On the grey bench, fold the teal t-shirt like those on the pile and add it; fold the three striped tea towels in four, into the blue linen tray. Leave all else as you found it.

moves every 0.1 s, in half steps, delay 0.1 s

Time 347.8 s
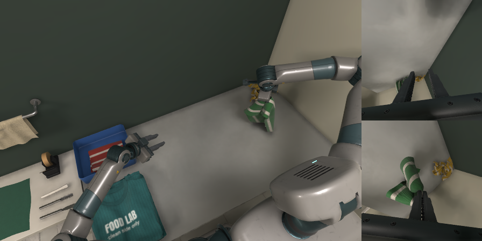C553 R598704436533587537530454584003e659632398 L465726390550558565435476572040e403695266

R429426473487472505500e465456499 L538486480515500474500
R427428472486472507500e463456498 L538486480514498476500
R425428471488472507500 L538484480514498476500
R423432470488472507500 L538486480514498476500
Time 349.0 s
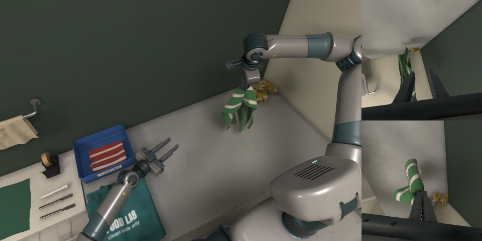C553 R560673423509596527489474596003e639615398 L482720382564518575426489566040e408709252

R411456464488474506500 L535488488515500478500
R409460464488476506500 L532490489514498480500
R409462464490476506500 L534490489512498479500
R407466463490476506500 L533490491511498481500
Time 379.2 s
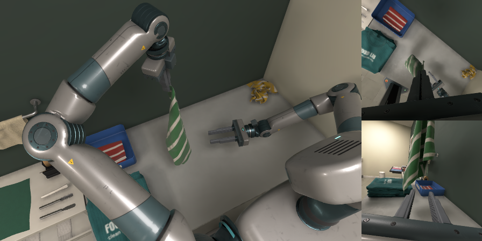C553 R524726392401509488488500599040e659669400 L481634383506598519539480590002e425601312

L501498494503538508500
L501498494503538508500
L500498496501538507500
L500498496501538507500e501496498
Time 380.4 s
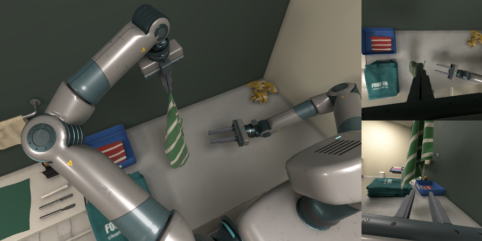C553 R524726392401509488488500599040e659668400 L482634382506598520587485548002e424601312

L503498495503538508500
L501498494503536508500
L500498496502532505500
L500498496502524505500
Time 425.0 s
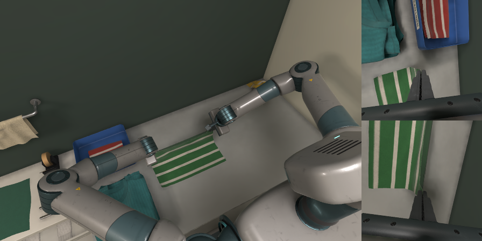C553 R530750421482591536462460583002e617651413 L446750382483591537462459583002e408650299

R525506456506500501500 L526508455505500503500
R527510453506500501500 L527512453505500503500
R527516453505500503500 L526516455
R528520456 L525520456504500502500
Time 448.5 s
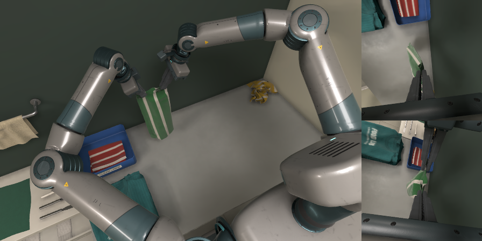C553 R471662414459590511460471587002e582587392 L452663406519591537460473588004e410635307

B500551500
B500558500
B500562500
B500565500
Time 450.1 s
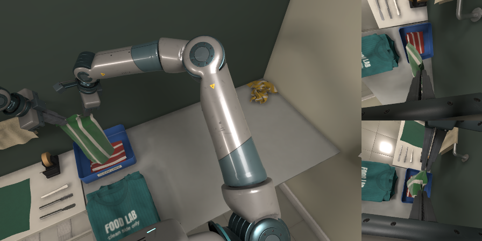C553 R400662380459591511459471587002e512587359 L381663372520591537459473587004e339634274

hold
hold
hold
hold
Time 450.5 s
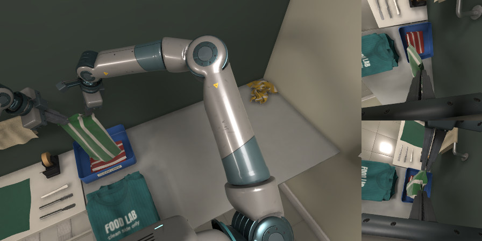C553 R401662381459591511459471587002e512587359 L382663373520591537460473587004e340635274

hold
hold
R507498499
L505498498
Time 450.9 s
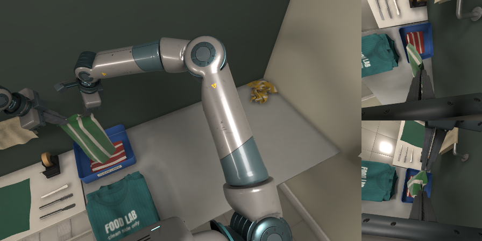C553 R401662380459591511459471587002e512587359 L381663372520591537459473587004e339635274

hold
hold
hold
hold
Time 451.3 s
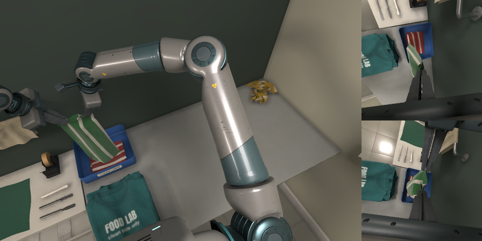C553 R401662380459591511459471587002e512587359 L381664372520591537459473587004e339635274

L503496499
hold
hold
hold
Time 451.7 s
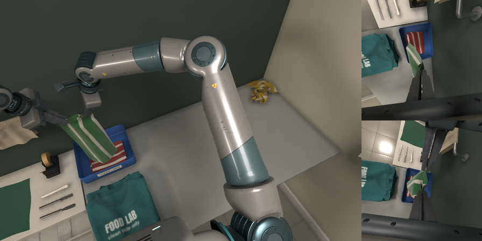C553 R401662380459591511459471587002e512587359 L381663372520591537459473587004e339634274

hold
hold
hold
hold
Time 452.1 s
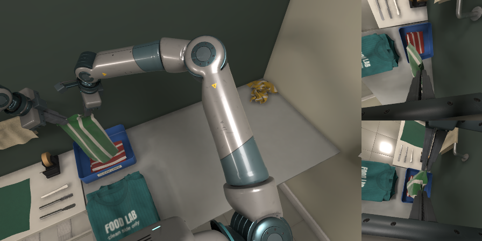C553 R401662380459591511459471587002e512587359 L381663372520591537459473587004e339634274

R503504499e494514504 L504504497e503510504
R503518499e494528504 L504518497e503524504
R503536499e494546504 L504538497e503542504
R504556500e496560505 L503556499e501556503
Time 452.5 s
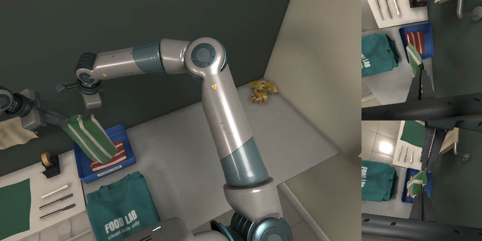C553 R401664380459591511459471587002e512588359 L381665372520591537459473587004e339635274

R504562500e496566505 L503562499e501562503
R505562498e496566505 L503562499e501562503
R504556497e496564503 L503558499e503560504
R504552497e495562502 L504554497e503558504
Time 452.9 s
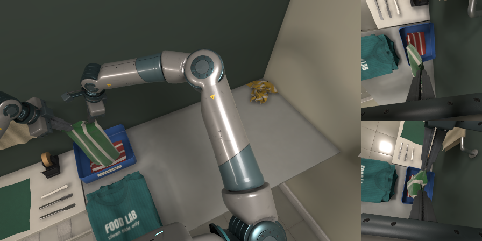C553 R400674381459591511459471587002e512597359 L381675372520591537459473587004e339644274

R504542497e496558500 L504542497e504552506
R505526498e496544500 L504526497e504536506
Re496526500 L503510499
hold
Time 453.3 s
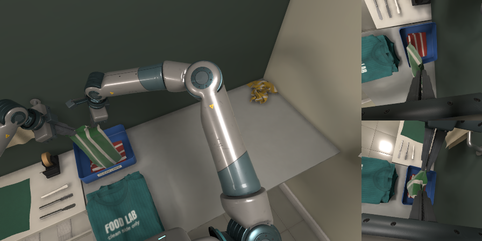C553 R400681380459591511459471587002e512605359 L381682372520591537459473587004e339653274

hold
hold
hold
hold
hold
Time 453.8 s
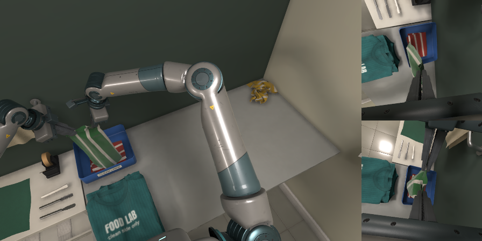C553 R401681380459591511459471587002e512606359 L381682372520591537459473587004e339653274

R503504493 L504500491
R504510486 L506504483502500501500
R503522484 L506514478
R502534486 L505524480504500502500
R500542496 L502536492503500504500
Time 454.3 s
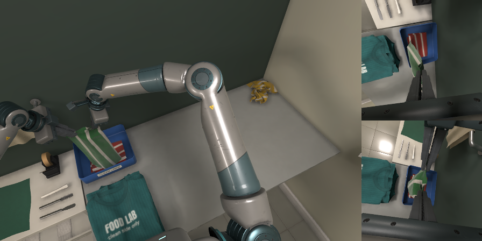C553 R401682379459591511460471587002e512606359 L382683371519591537459473587004e338654273

R497546507501500503500 L500542504505500504500
R494546517503500504500 L497544516
R493544525505500504500 L493542523505500503500
R491540529507500503500 L491540529505500503500
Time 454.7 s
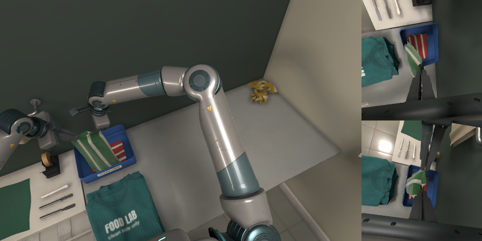C553 R400689379459590511460471587002e511609360 L381689371518590539460470587004e337658271

R487536532 L487536532507500503500
R486532533507500503500 L486532535
R485532537 L485532537505500503500
R487532538505502503500 L487532538505500503500
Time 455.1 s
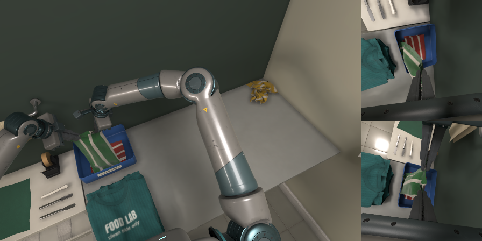C553 R397696385457589514460468586002e508614362 L379696376517589542460467586004e338661272

R487532538505502503500 L485532537507500503500
R486534535505502503500 L486532535
R486532535507500503500e475534506 L484534534505500503500
R486534535e475536506 L486534535505500503500
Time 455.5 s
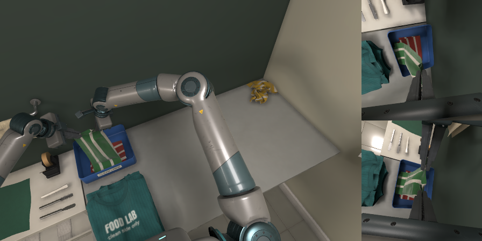C553 R395702391457589516461465585002e505619363 L376702382516588544460465585004e339665274

R487534536505500503500 L486534535505500503500
R486534535505500503500 L488534534505500503500
R486534533505500503500 L486534535505500503500
R486534535505500503500 L486532533505500504500
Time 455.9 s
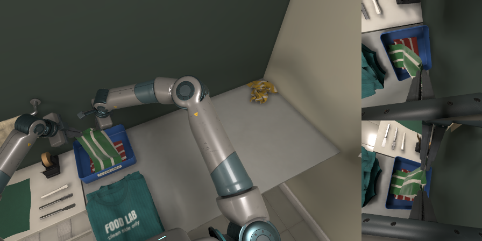C553 R392707397456588519461462584002e502623364 L373707388515587546461462584004e341668277

R488534534505502503500 L486532533505500503500
R487534536505502504500 L486534533505500504500
R486532535505502504500 L486534535505500503500
R486534533505500503500 L486534535505500503500
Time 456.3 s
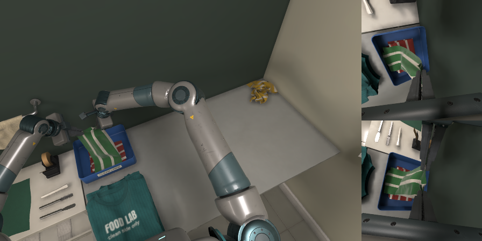C553 R389713402455587521461460583002e499629365 L371713394514586548461460583004e343671279

R486532535505500503500 L486534535505500503500
R488534534505500503500 L486534533
R487534536 L486532533505500504500
R486534533504500502500 L486532535
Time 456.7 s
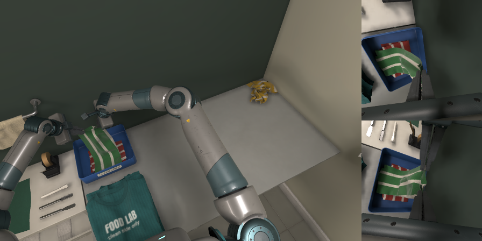C553 R386719408454586523462457582002e496636366 L368719399513585550462458582004e345674282

R486534533504500502500 L487532536505500503500
R486534533505500503500 L486534535
R488534534 L486534533505500503500
R486534533505502503500 L486534533
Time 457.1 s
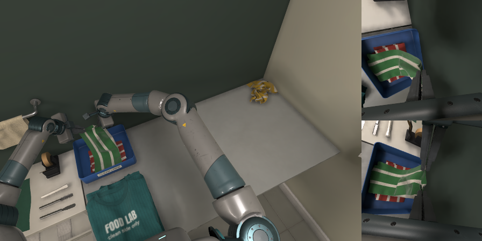C553 R384725414453585524462456581002e492644366 L365725405512585552462456581004e348676285

R486532533 L487532532
R489528528505502503500 L489526528504500502500
R493520523 L492520521
R499514513 L497512512
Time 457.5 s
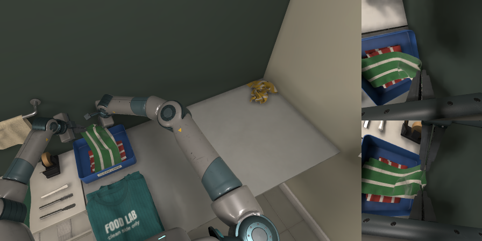C553 R381731420452584526463454581002e487652364 L363731411512584553463454581004e352679289

hold
hold
L503498499
hold
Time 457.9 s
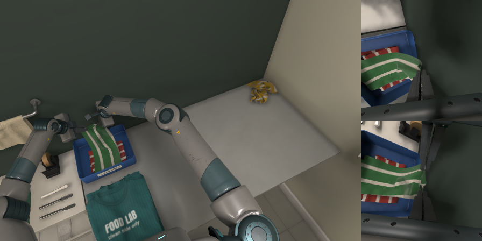C553 R380733422452583527463453580002e486655364 L362733413511583554463453580004e353680290

hold
hold
R504496497 L504496497
R502494496 L505494498
hold
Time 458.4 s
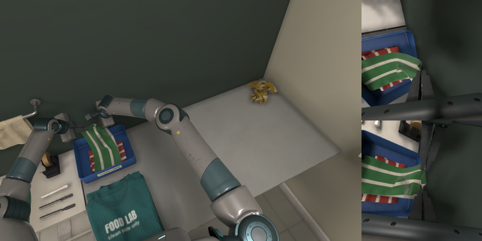C553 R380733422452584527463453580002e486655364 L362733413511583554463453580004e353680291

hold
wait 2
R508498488500498500500 L507498490
R512498479 L511498481
R520500467498498499500 L516502466497500501500
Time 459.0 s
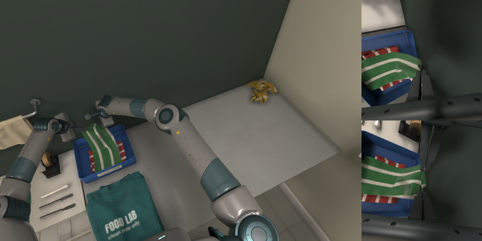C553 R380733421452584527463453580002e486654364 L362732413511583554463453580004e353680291

R525504456496500500500 L522504457
R528506449494500499500 L523506451496500500500
R529510447493500497500 L526510450495500497500
R528514449493500497500 L526514450493500497500
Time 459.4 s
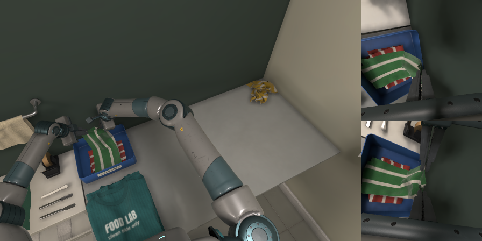C553 R383733416452584525462454581002e490650366 L364733407511584553462454581004e349681286

R527518448491500496500e512490503 L526520450493500497500
R525526452493500497500e507498503 L523526451491500496500
R524530454493500497500e505502503 L522530453493500497500
R523532456493500497500e503508504 L522532457493502497500
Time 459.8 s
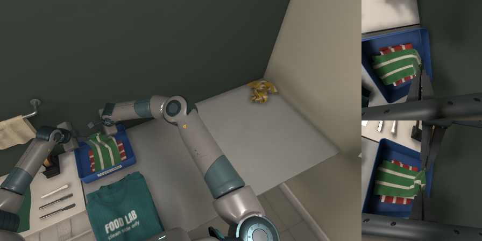C553 R387736408454586521461459582002e493647367 L368736399512586550461458582004e346682281

R523534460493500497500e503512504 L521534461493502497500
R518530466493500497500e499516502 L518530466
R515526474 L515526474495500497500
R509516485496500498500 L510514483
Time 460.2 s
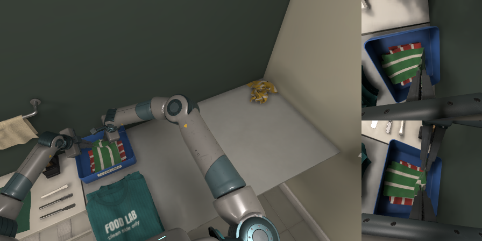C553 R390742402455588518461463584002e495646367 L371742393514587546461462584004e344685278

L506506492
R504500495
hold
hold
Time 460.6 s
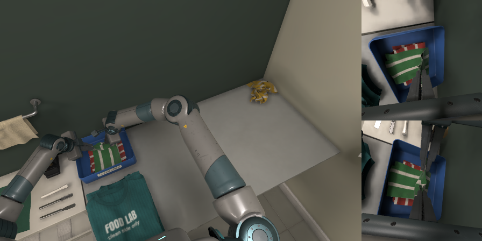C553 R390744400456588517460464585002e495647367 L372744391515588545460464584004e344686277

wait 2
R506504492 L506504492497500501500
R509514485498500499500 L509512485
R515526474496500498500 L514524476496500498500
R517536468 L515534467495500497500
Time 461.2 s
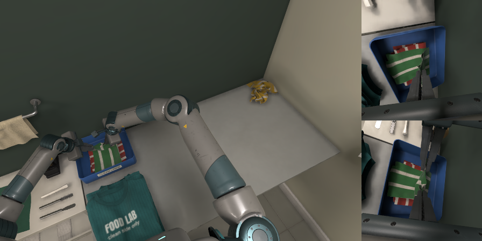C553 R391745399456588516460465585002e495647367 L372745390515588544460464585004e344686277

R519544465495500497500e504534506 L517542464493502497500
R520548463495500497500e507540508 L518548462493502497500
R519550465493502497500e507548508 L519548465493502497500
R518550466e504546506 L518550466493500497500
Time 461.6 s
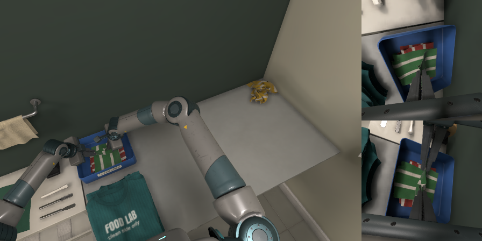C553 R393752394458589514459467585002e495650368 L374751385516589542460467586004e343689274

R517552468495502497500e499540502 L517552468
R516554470495500497500e496540500 L514552469495500497500
R515554472495500497500e492538498 L514554471495500497500
R515552474495500497500 L513552473495500497500
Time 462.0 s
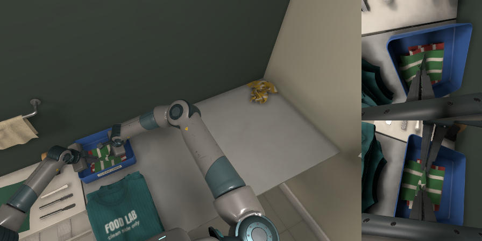C553 R395760389459590512460471587002e496655369 L377760380518590539460471587004e343693272

R512546479 L512546479
R509536485496500498500e502542501 L509536485496500500500e508516502
R507522490 L507520490e506506505
hold
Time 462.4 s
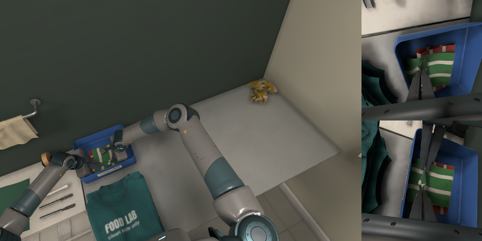C553 R397768386460591509459473587002e495660369 L378768377519591536459474587004e344697270

L504502497
hold
hold
hold
R503488499 L502488501
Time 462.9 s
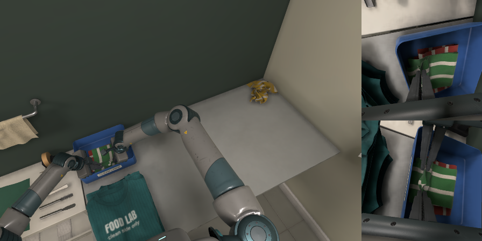C553 R397770385460591508459474587002e495662369 L379770376519592536459474588004e344697270

R502476501502500501500 L501476503502500501500
R502458505 L499458506
R500446509503500504500 L498446508504500502500
R496436514503500504500 L497438512504502500500
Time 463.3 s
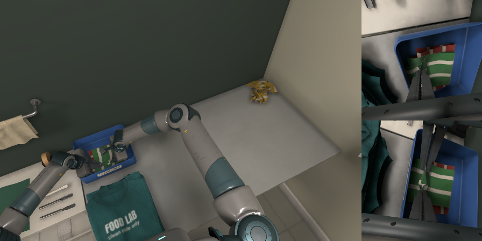C553 R397766386460591509459473587002e496660369 L378766377518591536459474587004e344696270

R495436515505500503500 L495436515506502501500
R493434519505502503500 L493436519505502503500
R492436521505502503500 L492436523505500503500
R491438524505502503500 L490438526505500503500
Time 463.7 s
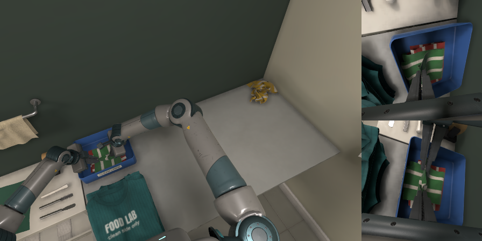C553 R396756388459590512460470587002e498654370 L377756380518590539460471587004e342692271

R489440528507500503500 L488438530507500503500
R489442532507500503500 L487440532507500503500
R487444536507500503500 L486444533507500503500
R487446538507500503500 L485446537507500503500
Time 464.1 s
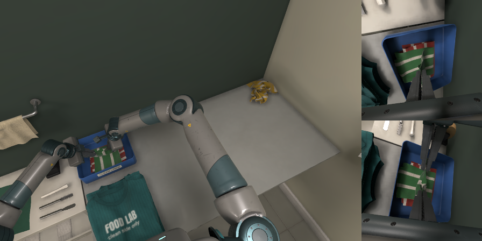C553 R394747393457589515460467586002e498649369 L375747385517589542460467586004e342688273

R483450541507500503500 L483450541507500503500
R481454544509500504500 L480454546508500506500
R480460548509500504500 L479458550508500506500
R478466552509500504500 L478464552508500506500
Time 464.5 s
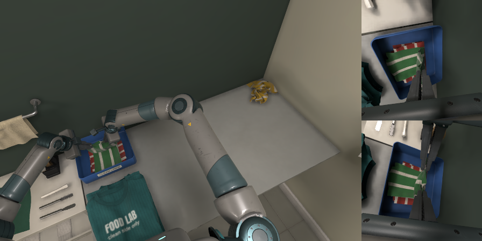C553 R390739400456588518461463584002e498648369 L372739392515588545461463584004e343684277

R478470556509502504500 L476468555509500504500
R478474556509502504500 L475474557509500504500
R477476558509502504500 L475478557509500504500
R477482558508500506500 L475484557509500504500
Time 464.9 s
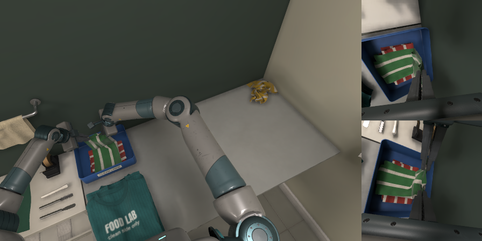C553 R386735409454586522462458582002e495649368 L367735401514586549462459583004e346682282

R475488559508500506500 L475488557511498505500
R475502557511500505500 L475500557511498505500
R476514555511500505500 L476512555510498507500
R480530546511502505500 L480528548508500506500
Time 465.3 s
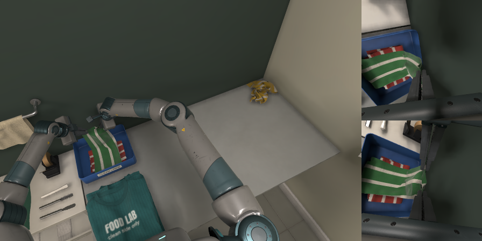C553 R382734419452584525463454581002e491655366 L363734410512584554462454580004e351681287

R487538538 L485538537506500505500
R491540524 L491540524505500503500
R498534514504500502500 L496534514
R500520504 L498522504
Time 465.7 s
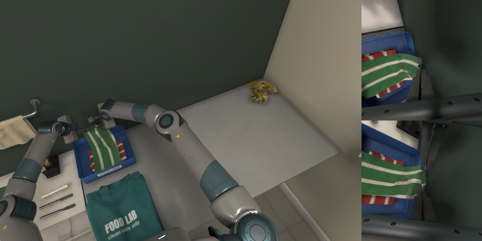C553 R379740425450582528464451579002e485663363 L360740416510582556463451579004e355683292

R504510497
hold
L504498497
hold
